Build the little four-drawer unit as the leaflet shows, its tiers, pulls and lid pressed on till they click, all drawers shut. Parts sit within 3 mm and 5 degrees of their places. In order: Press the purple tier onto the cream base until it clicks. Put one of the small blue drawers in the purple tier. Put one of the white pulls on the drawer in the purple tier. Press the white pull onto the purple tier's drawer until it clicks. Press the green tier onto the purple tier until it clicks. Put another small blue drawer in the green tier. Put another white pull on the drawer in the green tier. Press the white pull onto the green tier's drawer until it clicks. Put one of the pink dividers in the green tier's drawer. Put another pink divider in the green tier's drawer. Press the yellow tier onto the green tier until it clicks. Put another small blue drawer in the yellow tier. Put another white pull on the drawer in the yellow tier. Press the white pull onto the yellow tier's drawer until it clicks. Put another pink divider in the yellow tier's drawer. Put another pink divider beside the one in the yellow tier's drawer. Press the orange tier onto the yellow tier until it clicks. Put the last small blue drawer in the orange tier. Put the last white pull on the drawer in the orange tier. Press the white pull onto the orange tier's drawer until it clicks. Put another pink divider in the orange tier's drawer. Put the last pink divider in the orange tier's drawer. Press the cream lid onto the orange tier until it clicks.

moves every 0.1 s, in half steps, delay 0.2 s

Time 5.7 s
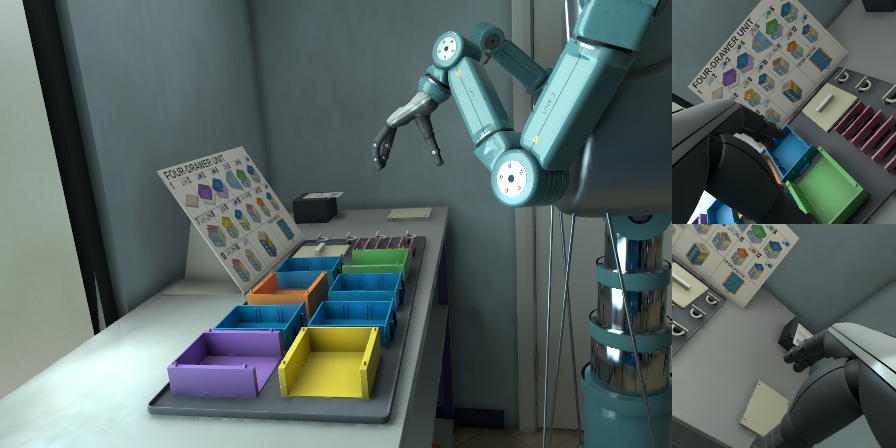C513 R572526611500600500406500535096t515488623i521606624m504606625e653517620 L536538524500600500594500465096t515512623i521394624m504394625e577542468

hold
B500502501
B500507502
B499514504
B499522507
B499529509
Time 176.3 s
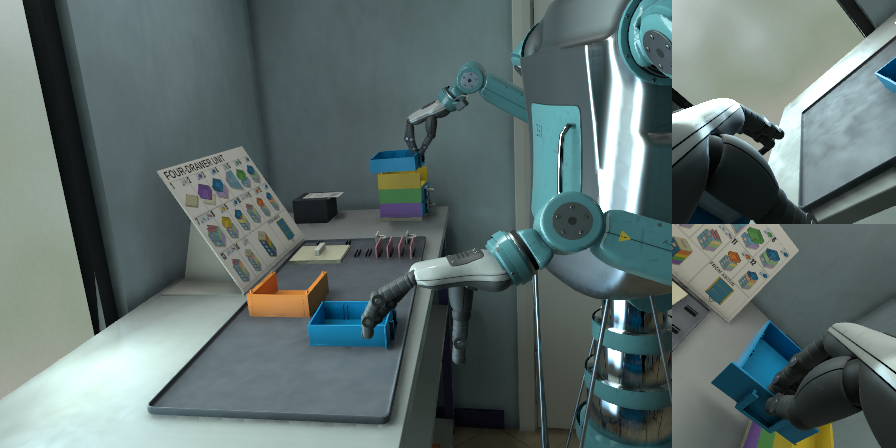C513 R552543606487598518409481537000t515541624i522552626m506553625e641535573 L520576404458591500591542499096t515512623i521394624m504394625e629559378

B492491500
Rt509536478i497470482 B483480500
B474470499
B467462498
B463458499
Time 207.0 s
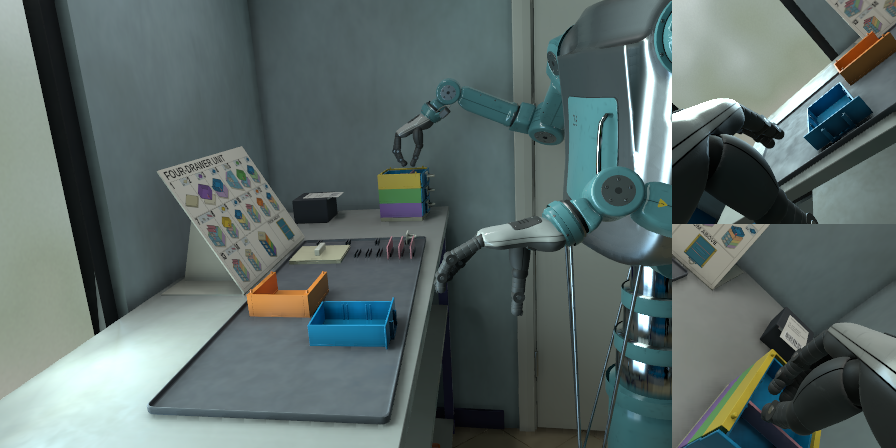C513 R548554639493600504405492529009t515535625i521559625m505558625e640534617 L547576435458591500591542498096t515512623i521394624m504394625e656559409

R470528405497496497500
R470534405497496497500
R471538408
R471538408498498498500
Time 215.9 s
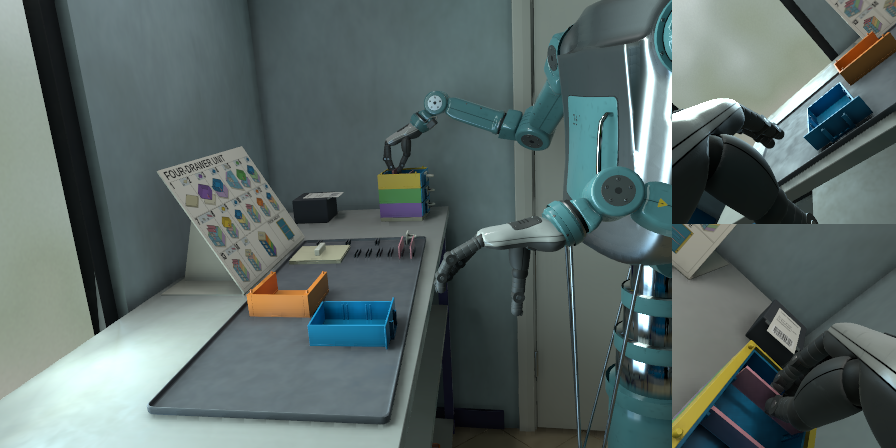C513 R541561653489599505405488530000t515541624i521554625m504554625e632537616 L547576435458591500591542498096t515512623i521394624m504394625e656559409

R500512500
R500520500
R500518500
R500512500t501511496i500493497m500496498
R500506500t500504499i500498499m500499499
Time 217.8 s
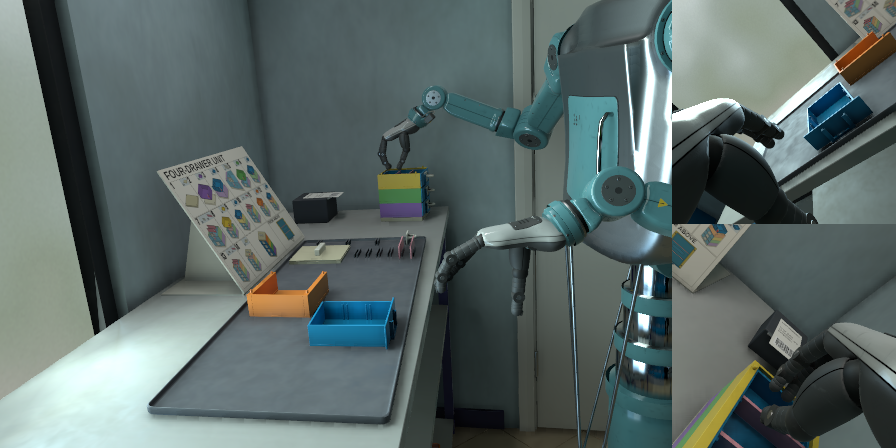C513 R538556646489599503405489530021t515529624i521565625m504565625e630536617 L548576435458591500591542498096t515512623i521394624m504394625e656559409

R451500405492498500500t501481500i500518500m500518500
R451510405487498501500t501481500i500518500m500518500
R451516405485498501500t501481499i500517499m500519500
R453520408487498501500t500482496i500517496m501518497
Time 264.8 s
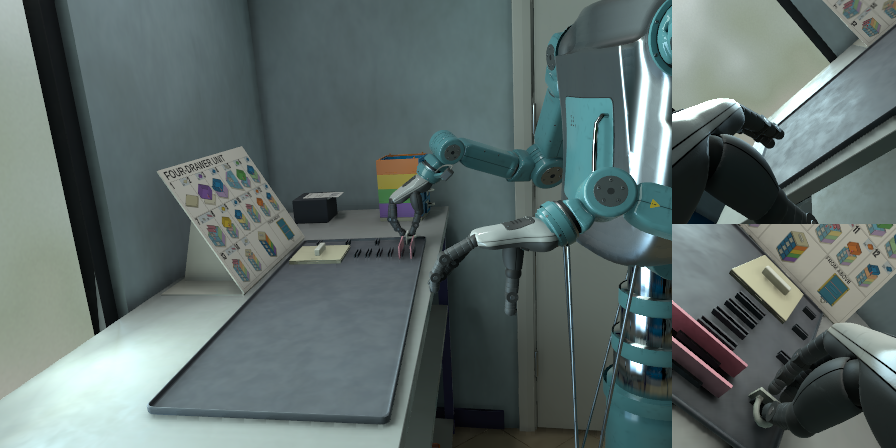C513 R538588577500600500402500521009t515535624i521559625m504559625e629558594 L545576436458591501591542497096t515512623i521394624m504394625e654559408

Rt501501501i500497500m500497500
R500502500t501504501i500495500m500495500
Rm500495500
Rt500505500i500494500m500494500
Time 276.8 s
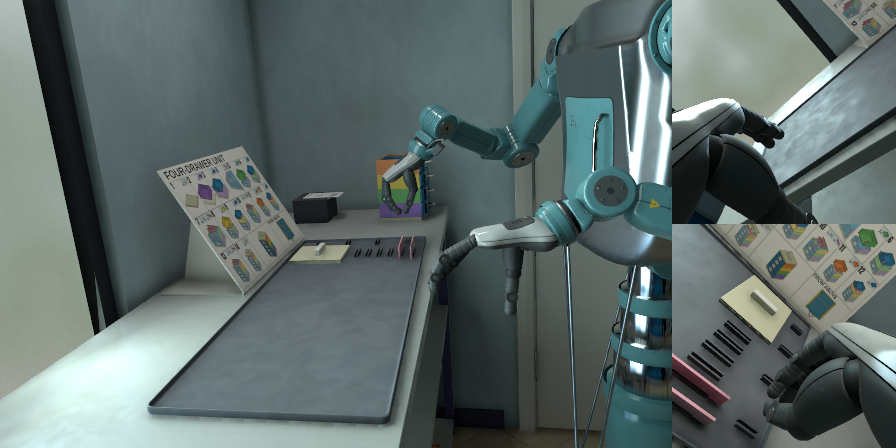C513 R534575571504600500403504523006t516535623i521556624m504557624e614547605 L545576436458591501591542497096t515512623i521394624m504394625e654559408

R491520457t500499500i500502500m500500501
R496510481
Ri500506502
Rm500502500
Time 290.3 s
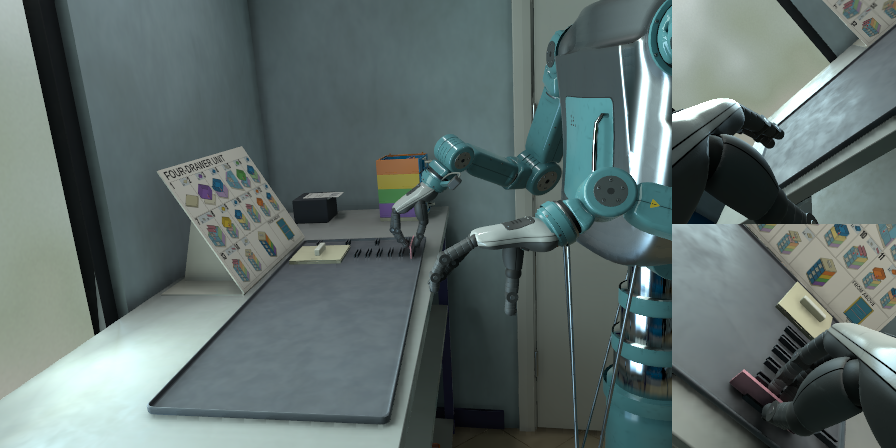C513 R538589554500600500402500521009t515535625i521558625m504559625e621560587 L545576436458591501591542497096t515512623i521394624m504394625e654559408

Rt501506500i500497501m500496501
Rt500506500i500496500m500495500
Rt500506500i500493500m500494500
R500498500t500504499i500497499m500498499
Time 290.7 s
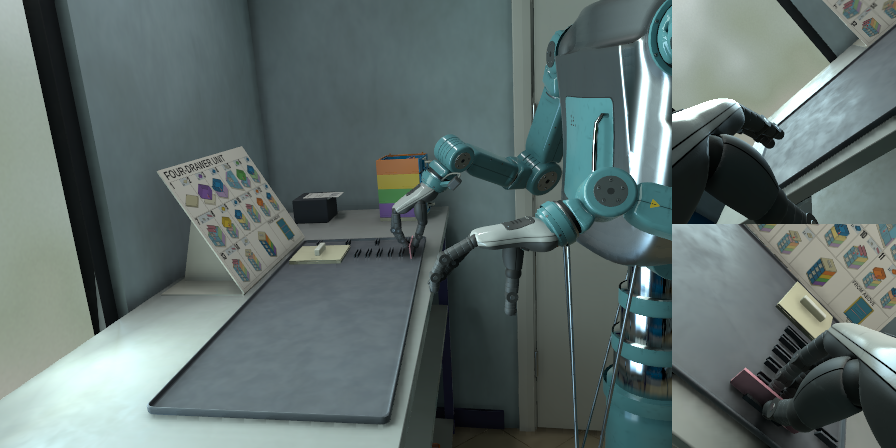C513 R538589554500600500402500521003t515539625i521557626m504556626e621560587 L545576436458591501591542497096t515512623i521394624m504394625e654559408

R500488500t501510496i500494497m500497498
R500476500t502516494i499491495m501496497
R500466500t502517493i499491495m501495497
R500462500t502517493i499489495m501493497
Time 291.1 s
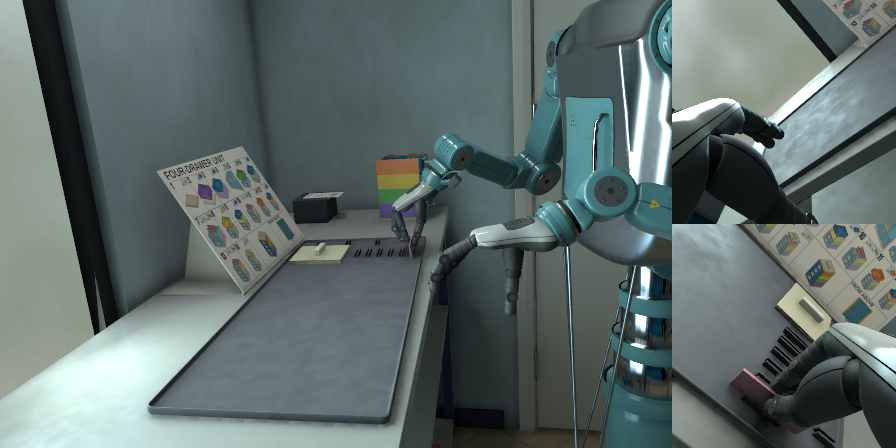C513 R538587554500600500402500522000t515540625i521554626m504555625e620560587 L545576436458591501591542497096t515512623i521394624m504394625e654559408

R500458500t502516494
R500460500
R500476500
hold
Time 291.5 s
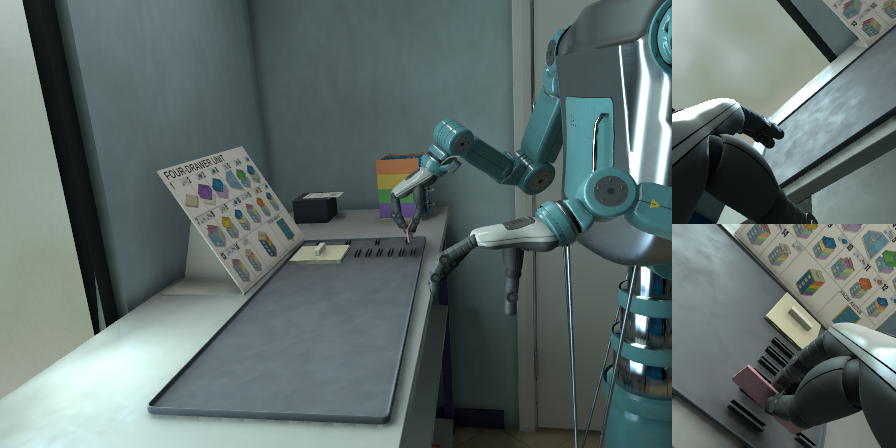C513 R538579554500600500402500522000t515542624i521554625m505554625e617560588 L545576436458591501591542497096t515512623i521394624m504394625e654559408

hold
hold
R499488522500500498500
R500474547
R500462567501502496500
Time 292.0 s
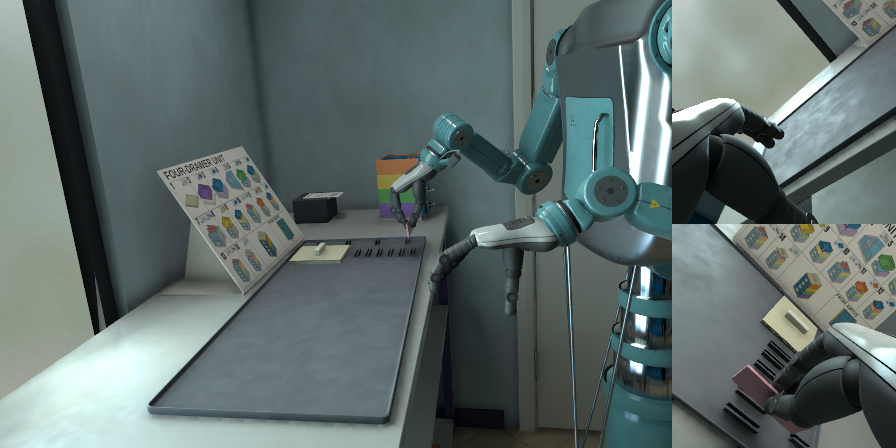C513 R538577554500600500402500521000t515542624i521554625m505554625e615559588 L545576436458591501591542497096t515512623i521394624m504394625e654559408

R501454580499504494500
R501448588
R501448590499502496500
R501446588501502494500
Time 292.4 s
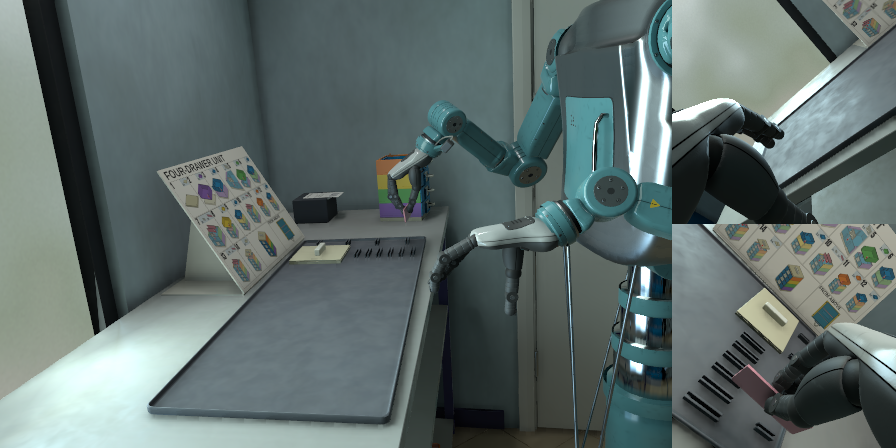C513 R538569567503600500403503523000t515542624i521554625m505554625e615555595 L545576436458591501591542497096t515512623i521394624m504394625e654559408

R499444588501504494500
R500444586
R500444586499502496500e501444553
R502442586499504494500e505428562
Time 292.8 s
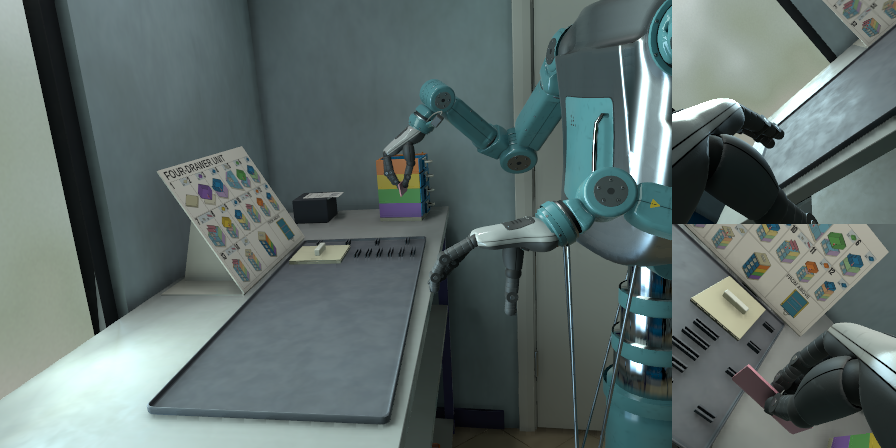C513 R538558586506600500403506525000t515542624i521554625m505554625e614547604 L545576436458591501591542497096t515512623i521394624m504394625e654559408

R502442586501504494500e509420561
R501446588501504496500e510432547
R500454592499504496500
R501468597499502496500
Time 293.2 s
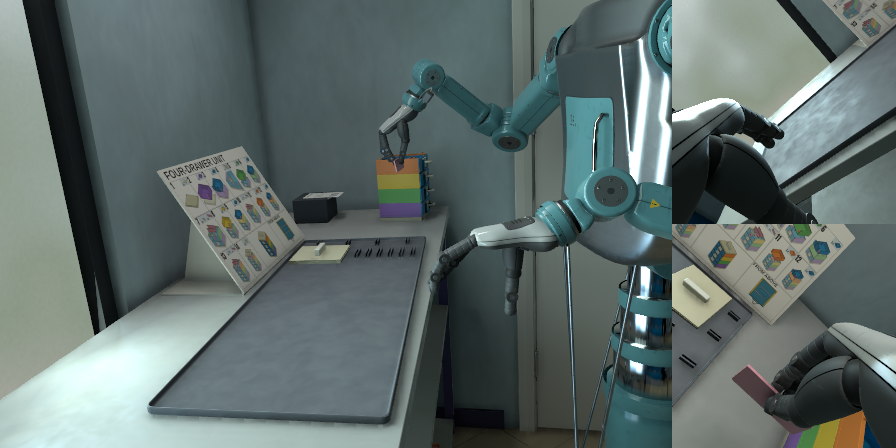C513 R538546605510599499404510527000t515542624i521554625m505554625e615534616 L545576436458591501591542497096t515512623i521394624m504394625e654559408

R501480600501502494500
R502494603501504494500
R502506603499504496500
R503518599499504496500
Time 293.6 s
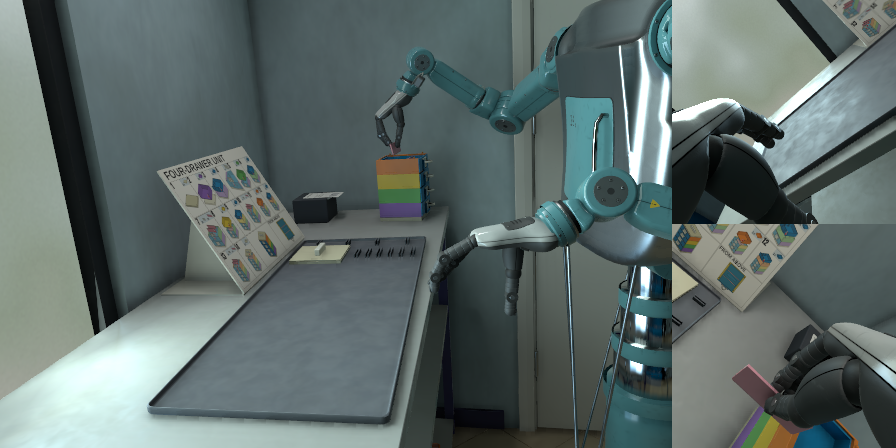C513 R538538625514599498405514528000t515542624i521554625m505554625e616524622 L545576436458591501591542497096t515512623i521394624m504394625e654559408

R505526591501504496500
R504528575503502497500
R503526554503502497500
R500514529
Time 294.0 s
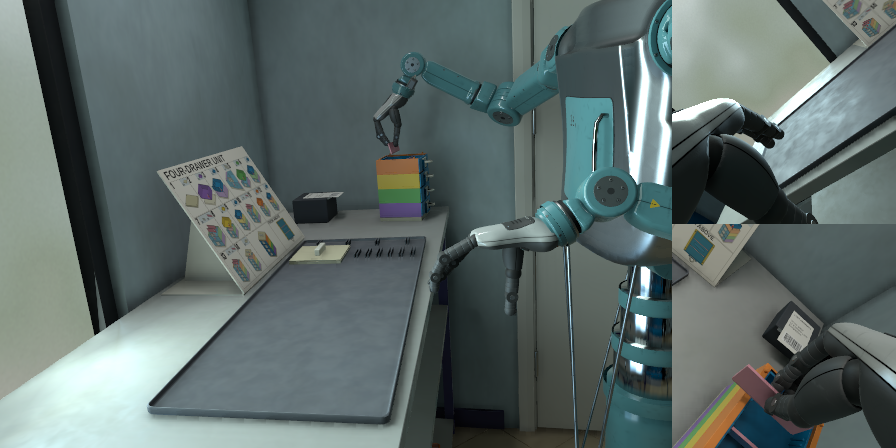C513 R539541646517598496407517531000t515542624i521554625m505554625e616520624 L545576436458591501591542497096t515512623i521394624m504394625e654559408

hold
hold
hold
R500502500
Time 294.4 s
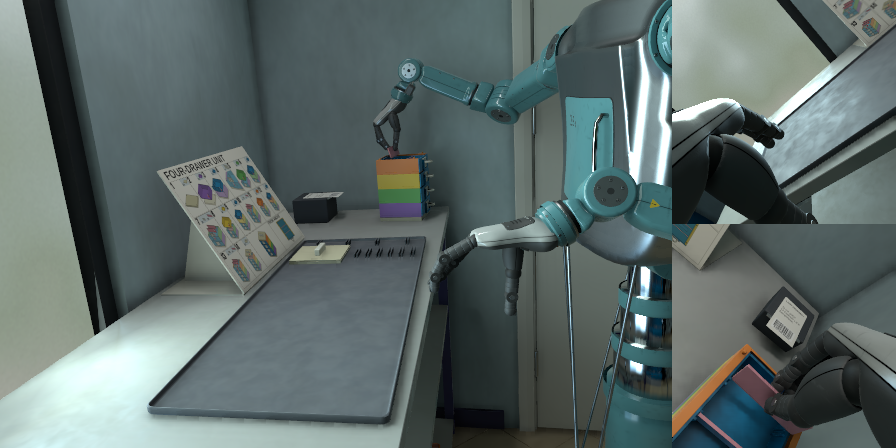C513 R540544653519598497407519532000t515541624i521554625m505554625e615518624 L545576436458591501591542497096t515512623i521394624m504394625e654559408

hold
R500506500498498500500
R498510502
R498512502
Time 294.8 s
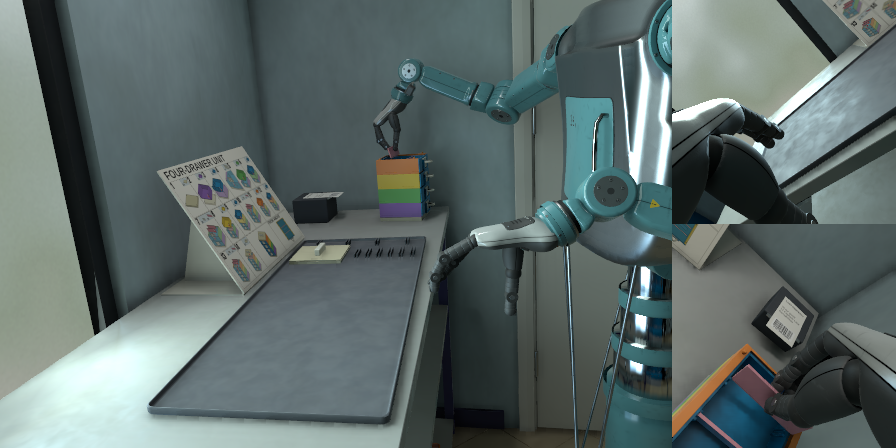C513 R540544653519598497407519532000t515541624i521554625m505554625e615519624 L545576436458591501591542497096t515512623i521394624m504394625e654559408

R500512500
R500510500
R500510500
R496508501
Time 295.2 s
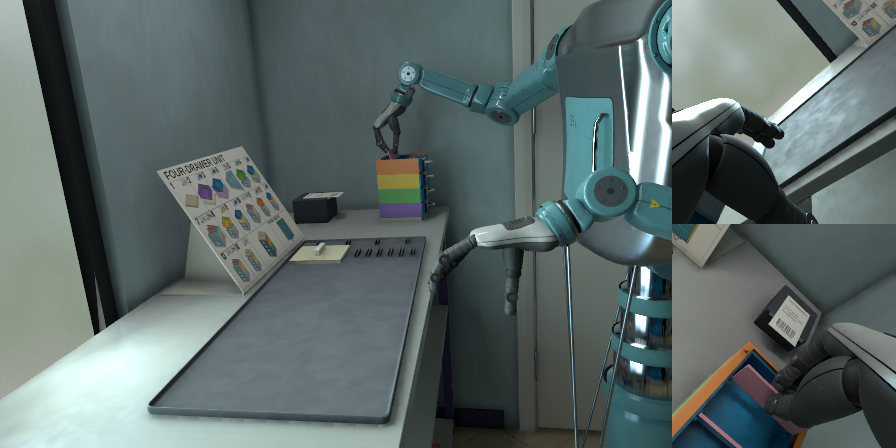C513 R539547654519598496407519531000t515541624i521554625m505554625e615519624 L545576436458591501591542497096t515512623i521394624m504394625e654559408

Rm500495498
R498504498504500511500
R505504495509500524500
R511506494511500533500
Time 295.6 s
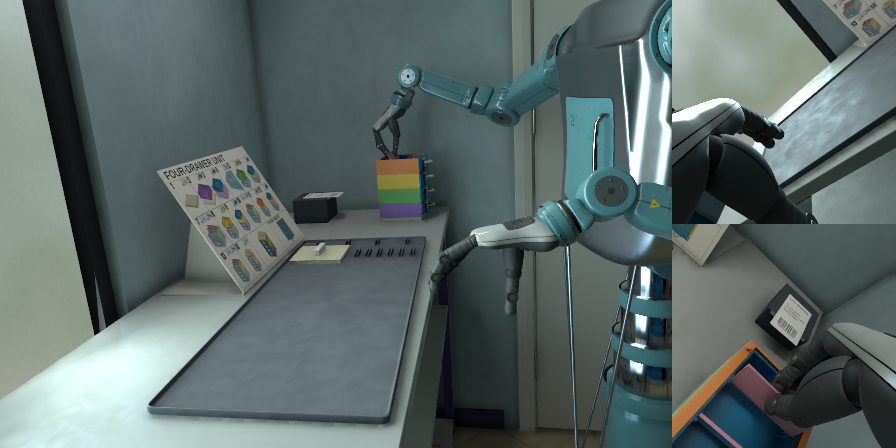C513 R539548654519598497407519531000t515541624i521554625m505554625e615520623 L545576436458591501591542497096t515512623i521394624m504394625e654559408

R513508495511500533500
R511510498509500523500
R506510499506500511500
R502506500
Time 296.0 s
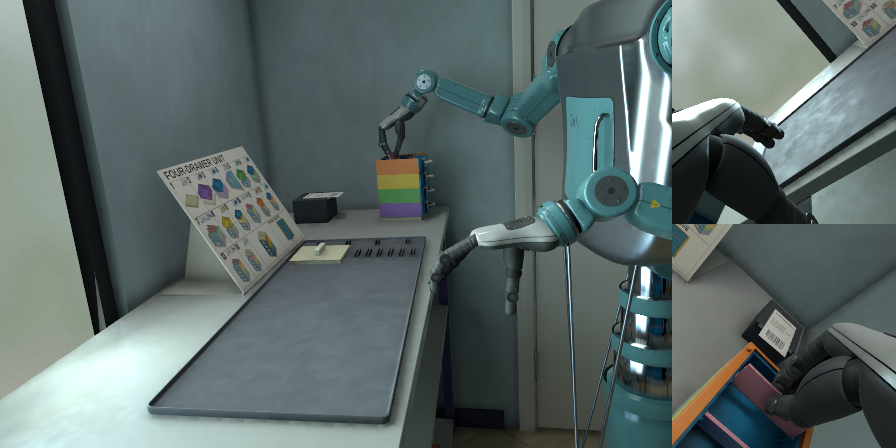C513 R540549653498600504405497532000t515542624i521554625m504554626e625529621 L545576436458591501591542497096t515512623i521394624m504394625e654559408

hold
hold
hold
R500512500
R498520500
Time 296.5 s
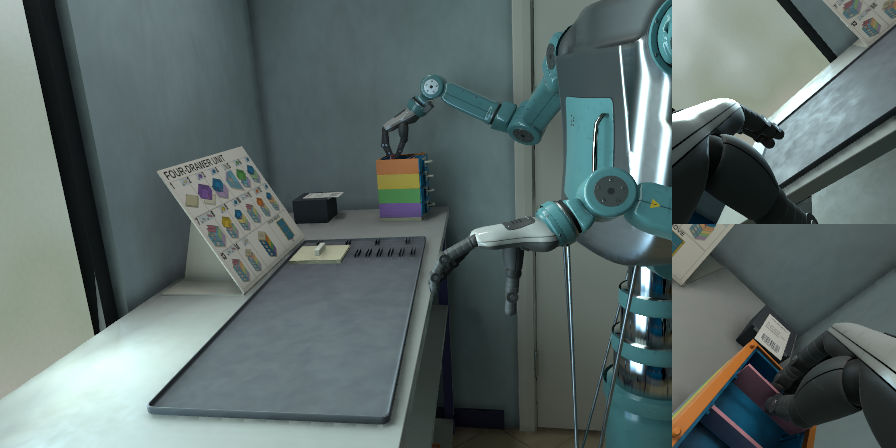C513 R541550653493600506405492531000t515542624i521554625m504554626e628533619 L545576436458591501591542497096t515512623i521394624m504394625e654559408

R498520500
R498514502t501512496i500491497m500496498
Rt500504498i500497499m500499499
Rt500500499i500501500m500501500
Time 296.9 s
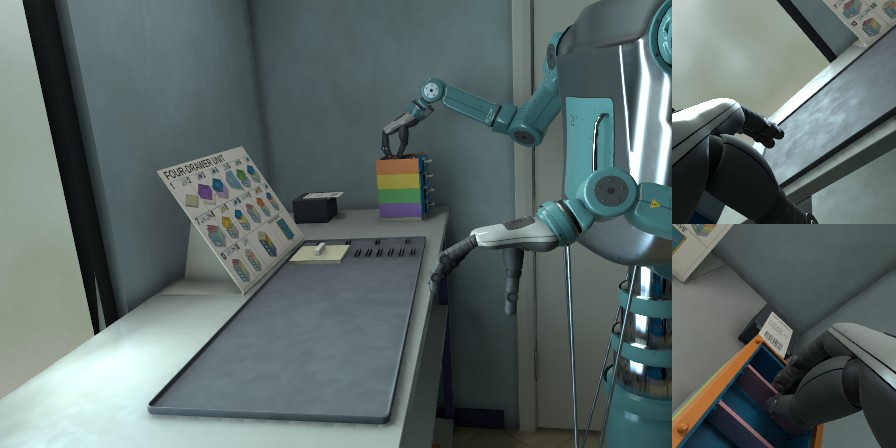C513 R541553653493600506405492531000t515541624i521554625m504554626e628534618 L545576436458591501591542497096t515512623i521394624m504394625e654559408

Rt500499500i499502500m500502500
R500502500t500499500i500503500m500503500
Rt500499500i500503500m500503500
Rt500498499i500503500m500504500
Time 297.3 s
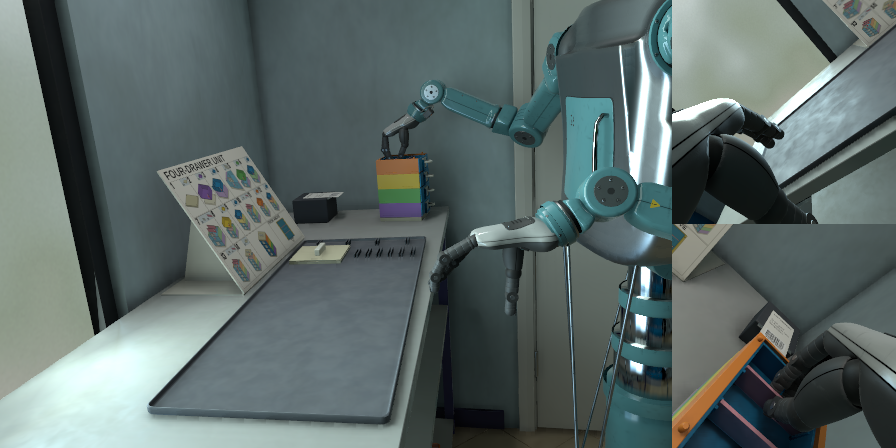C513 R541554653493600506405492531001t515539624i521555625m504555625e628534618 L545576436458591501591542497096t515512623i521394624m504394625e654559408

hold
Rt500498500
hold
R500496500m500499500
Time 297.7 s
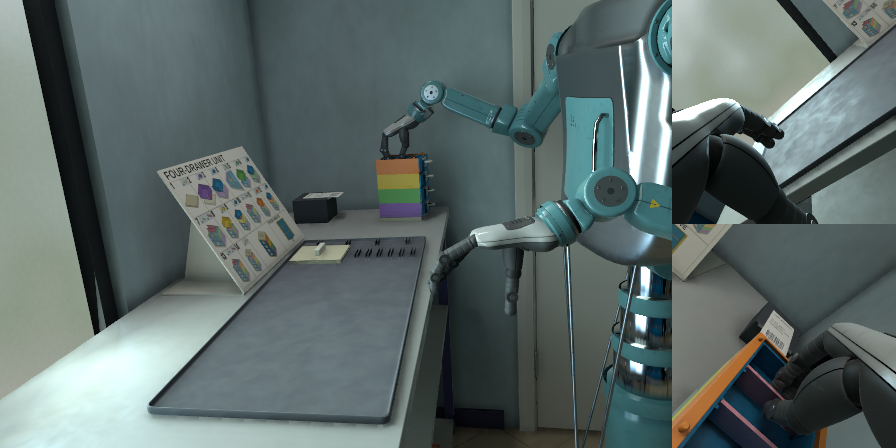C513 R541554653493600506405492531006t515537624i521558625m504559625e628535618 L545576436458591501591542497096t515512623i521394624m504394625e654559408

R498478498
R495458493t500497500i500503500m500502500
R485452474t500491500i500508500m500508500
R473454453498498498500t500489500i500510500m500511500
